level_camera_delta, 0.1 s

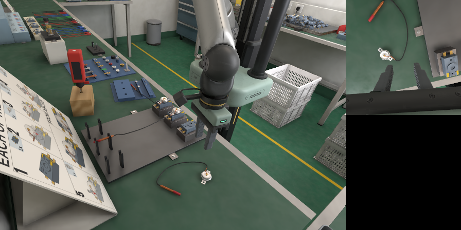R 118 402 438, 0 100 0, -40 0 92, 40. Base. Camera 503, 5 60 80, 100 -8 0

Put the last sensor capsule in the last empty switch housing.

R505500486500482500500
